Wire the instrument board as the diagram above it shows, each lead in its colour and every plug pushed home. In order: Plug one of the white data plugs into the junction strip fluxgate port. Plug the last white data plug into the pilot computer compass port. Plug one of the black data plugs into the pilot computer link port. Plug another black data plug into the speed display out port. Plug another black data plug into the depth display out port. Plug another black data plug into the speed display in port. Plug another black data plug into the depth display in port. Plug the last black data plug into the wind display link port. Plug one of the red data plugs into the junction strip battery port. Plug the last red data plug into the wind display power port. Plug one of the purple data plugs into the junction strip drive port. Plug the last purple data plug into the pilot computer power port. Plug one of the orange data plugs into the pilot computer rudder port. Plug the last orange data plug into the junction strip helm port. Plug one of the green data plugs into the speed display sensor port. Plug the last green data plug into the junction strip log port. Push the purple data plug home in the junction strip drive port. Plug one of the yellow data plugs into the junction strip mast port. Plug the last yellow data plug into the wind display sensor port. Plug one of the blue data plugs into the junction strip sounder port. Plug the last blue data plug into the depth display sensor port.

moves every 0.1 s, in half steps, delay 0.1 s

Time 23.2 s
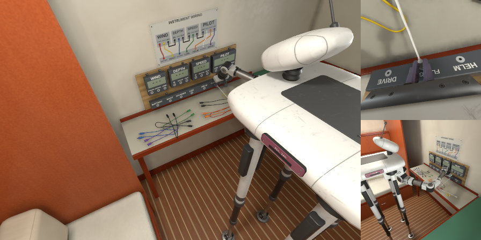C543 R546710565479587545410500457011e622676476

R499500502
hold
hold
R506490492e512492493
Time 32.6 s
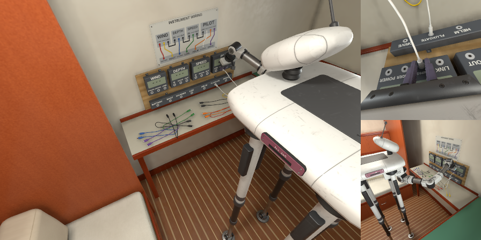C543 R557680571477585547410500457025e623662477

R501498498e504492497
R506482487500498500500
R511464472500494500500
R508460444500484500500
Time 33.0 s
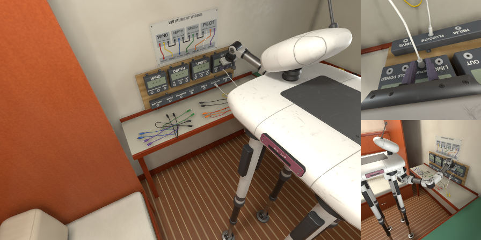C543 R558677569477585547410500456025e624661476

R504472420500472500500
R497492403498458499500e549518461
R488508397498450499500e544526463
R472532403498444499500
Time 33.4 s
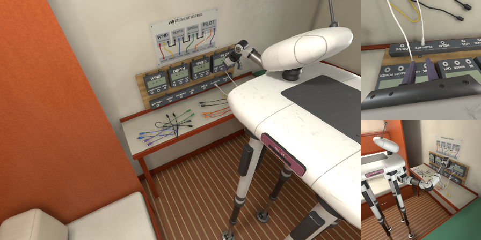C543 R558673552467585540423501436025e632662469

R457554418497442501500
R443570438497446501500
R437578455498450499500e485550508
R433580464498450499500e474544517
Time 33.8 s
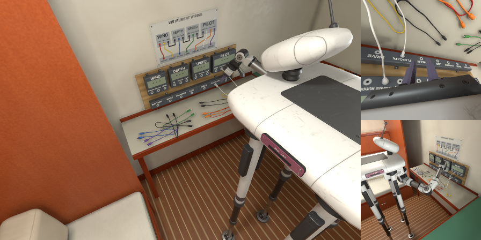C543 R549685536454586524453500411025e635673466

R429580471498450499500e465542523
R424576482498452499500
R421568494501452498500
R422564501501456498500
